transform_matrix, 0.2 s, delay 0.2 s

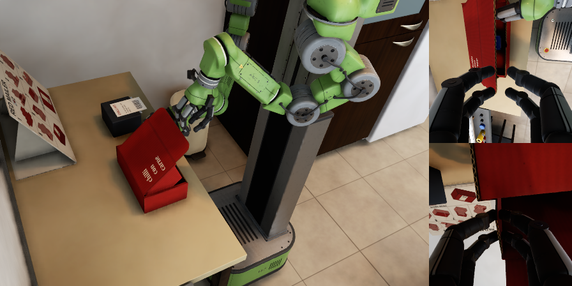R 450 -69 118, 97 -2 -23, 4 100 8, 0, tips 18 -10 146, 18 4 146, -18 7 146, -18 -7 146. L 378 80 253, 27 -4 -96, -96 1 -27, 16, tips 18 16 147, 18 -16 146, -18 -16 146, -18 15 146. Base. Camera 814 858 1062, -40 -59 -70, -87 47 11
right matrix: -0.230 0.043 0.972 0.450 0.084 0.996 -0.025 -0.069 -0.969 0.076 -0.233 0.118; gripper: 0.000; thumb: 0.018 -0.010 0.146; index: 0.018 0.004 0.146; middle: -0.018 0.007 0.146; ring: -0.018 -0.007 0.146
left matrix: -0.021 -0.963 0.267 0.378 -0.999 0.012 -0.037 0.080 0.032 -0.268 -0.963 0.253; gripper: 0.016; thumb: 0.018 0.016 0.147; index: 0.018 -0.016 0.146; middle: -0.018 -0.016 0.146; ring: -0.018 0.015 0.146
base: 0.000 0.000 0.000

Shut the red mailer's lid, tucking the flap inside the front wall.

right matrix: -0.229 0.044 0.972 0.451 0.086 0.996 -0.024 -0.069 -0.970 0.078 -0.232 0.118; thumb: 0.018 0.001 0.141; index: 0.018 -0.010 0.139; middle: -0.018 -0.007 0.139; ring: -0.018 0.007 0.139
left matrix: 0.012 -0.970 0.243 0.388 -0.997 -0.031 -0.074 0.038 0.080 -0.242 -0.967 0.216; gripper: 0.017; thumb: 0.018 0.017 0.147; middle: -0.018 -0.015 0.146; ring: -0.018 0.016 0.146
